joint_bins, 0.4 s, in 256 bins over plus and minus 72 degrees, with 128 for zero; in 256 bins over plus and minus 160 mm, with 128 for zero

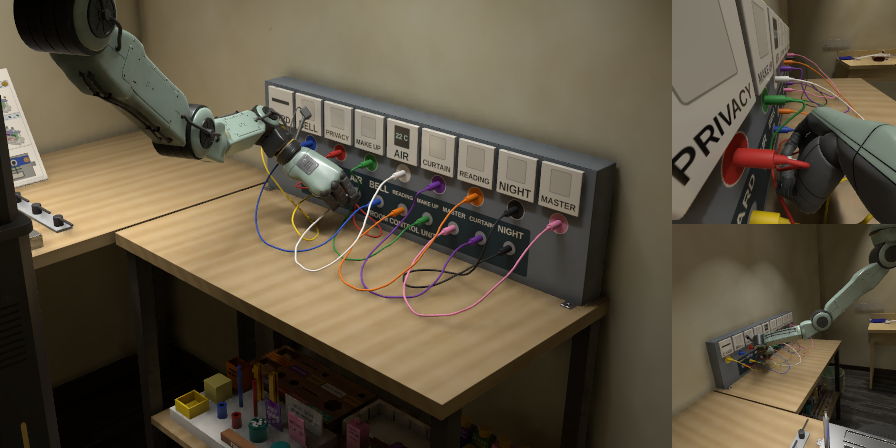R joints -29 43 38 -50 -83 147, 775 170 854, 60 -7 -80, -14 -99 -1, 0, tips 17 43 127, 24 68 131, 8 54 78, -13 51 69. Torso joints 666. Camera -502 -1263 1620, 60 70 -39, 76 -66 0

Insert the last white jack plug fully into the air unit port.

128 126 132 128 127 127 21 129 113 134 125 144 133 128 127 134 128 127 133 128
